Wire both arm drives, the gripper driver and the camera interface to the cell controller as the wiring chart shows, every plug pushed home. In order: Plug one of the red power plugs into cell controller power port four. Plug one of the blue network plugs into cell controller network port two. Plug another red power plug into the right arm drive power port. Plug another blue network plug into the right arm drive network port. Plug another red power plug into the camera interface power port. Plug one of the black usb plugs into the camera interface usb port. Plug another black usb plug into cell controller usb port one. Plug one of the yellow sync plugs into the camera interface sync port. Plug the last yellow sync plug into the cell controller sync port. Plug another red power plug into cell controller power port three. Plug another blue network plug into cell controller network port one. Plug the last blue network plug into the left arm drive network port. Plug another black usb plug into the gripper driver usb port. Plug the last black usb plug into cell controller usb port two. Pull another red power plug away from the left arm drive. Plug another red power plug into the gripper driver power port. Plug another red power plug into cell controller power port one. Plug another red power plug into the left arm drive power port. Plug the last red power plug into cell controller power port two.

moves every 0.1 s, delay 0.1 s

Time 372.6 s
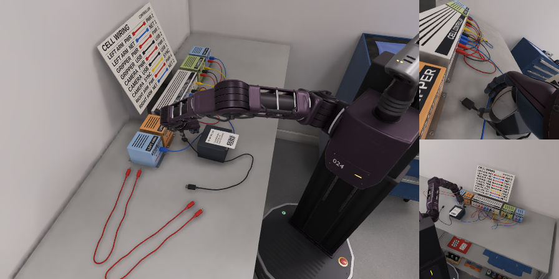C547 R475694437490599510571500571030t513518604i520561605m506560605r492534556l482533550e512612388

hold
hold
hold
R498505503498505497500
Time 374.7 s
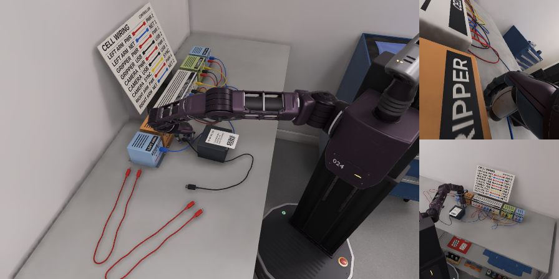C547 R471707441502600500584498554022t513522604i520557605m506556605r492534556l482533550e505630405

Rt500504500i500496500m500495500
Ri500496500m500495500
Rt500504500i500495500m500495500
Rt500499500i500495500m500500499
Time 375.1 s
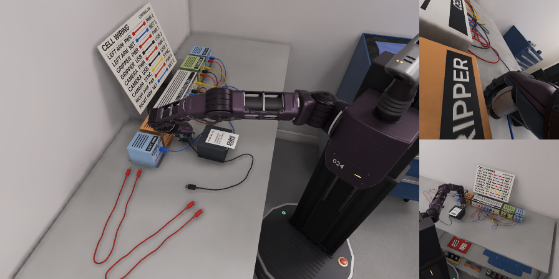C547 R471707441502600500584498554015t513525605i520552605m506552606r492534556l482533550e505630405

Ri500495500
Rt500505499i499499500m499497499
Rt501513497i499498499m499494499r500500498l501500499
Rt502518495i499496498m499492498l501500498
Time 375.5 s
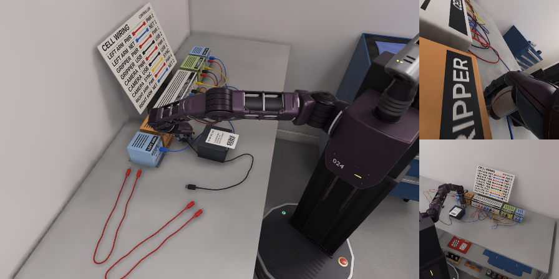C547 R471707441502600500584498554014t513525605i520551606m505551605r492534555l482533550e505630405

Rt501515496m500492497r500500497
R502493500501499500500i499493497m500491496l501500498e500499494
R502481499501498501500r500500498l500500498e501490487
R502470498503494503500r500500498e504477479
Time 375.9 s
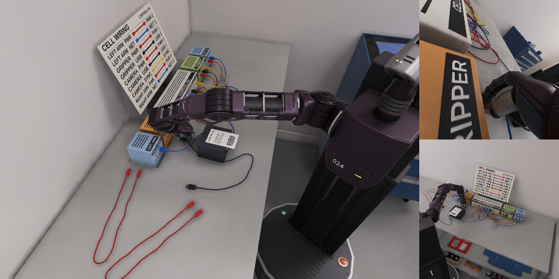C547 R471704441502600500584498555012t513526605i520550605m505550606r492534552l483533547e506629402

R504465498506488505500
R507469498508481507500t501515495r500500498l500500498
R509479498509477508500
R510487498509475509500
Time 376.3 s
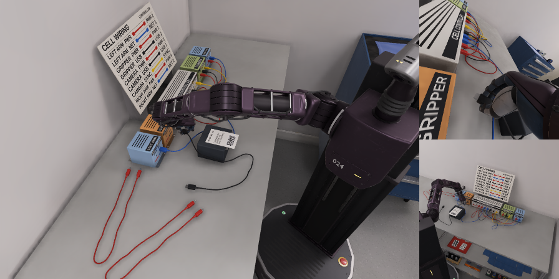C547 R473693440492599508569500572012t513525605i520550605m505550605r492533550l482533545e511615390

R510491499509474509500i499495499r500501498l500501498
R507496500507475510500
R501503502507476512500
R495511503505480512500
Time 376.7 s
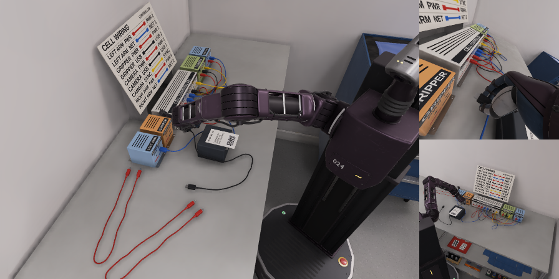C547 R474691441474596513541499591012t514526605i520551605m505550605r492534548l482534543e517609378

R491518503503485511500i499493498r500501499l500501499
R491517503502491508500
R495510502
hold
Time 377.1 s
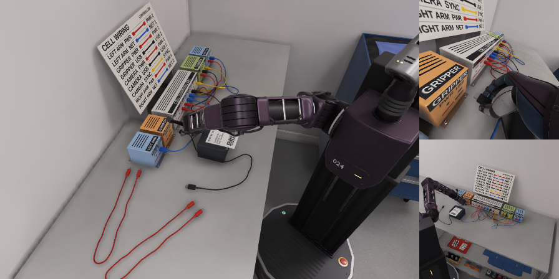C547 R470697442462592511527500596012t514525605i520551605m505550605r492535547l482535543e516614375

Rt499515496i499494498r499501499
hold
hold
hold
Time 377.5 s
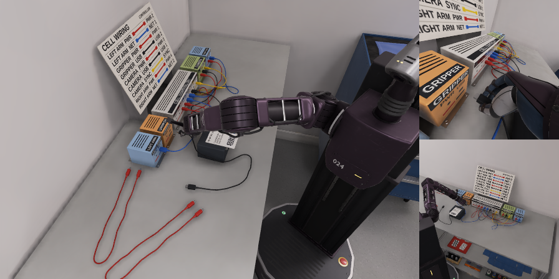C547 R470697441462592511527500596012t513525605i520551605m505550605r491536547l482535542e516614375

hold
R497500502501499498500
R493500503501499496500
R491501504502498495500
R490501504502498495500
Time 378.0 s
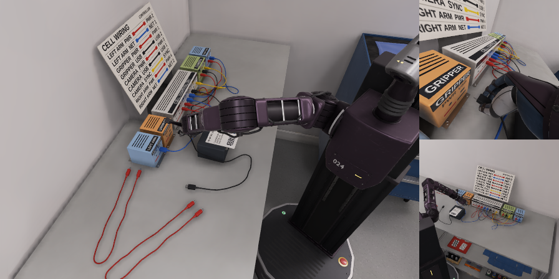C547 R469697442465593512526498596012t513525605i520551605m505549605r491536547l481535542e515616377

R491501504502498496500
R492500503e495503509
R494500502501499499500t498515495i499495498
R495500502
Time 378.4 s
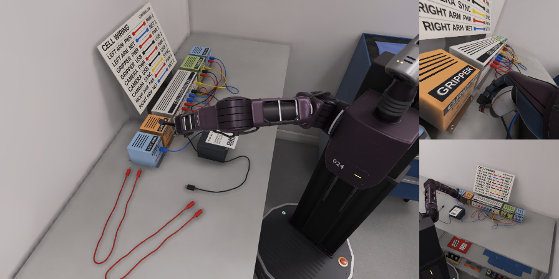C547 R465698444469594513524494597012t513525605i520550605m505549605r491536547l481535542e513617380

R495500502
R495499501
R496499501
R497499501
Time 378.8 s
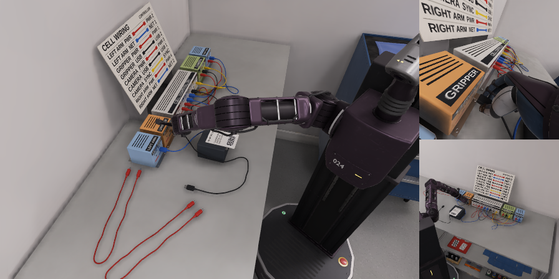C547 R462698444470594513524494597012t512525605i520550605m505549605r491536547l481535542e512618381

R498499501
R498499500
hold
hold
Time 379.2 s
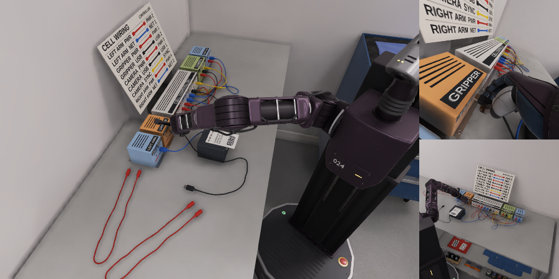C547 R462698444470594514524494597012t511525605i519550605m505549605r491536547l481535542e512619381

hold
hold
Rt502515495i500496499
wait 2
R501499499
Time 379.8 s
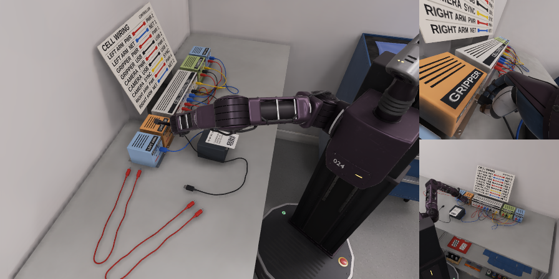C547 R462698444470594514524494597012t512525605i520550605m505550605r491536547l481535542e512619381

R503499498
R505499498
R506499498
hold
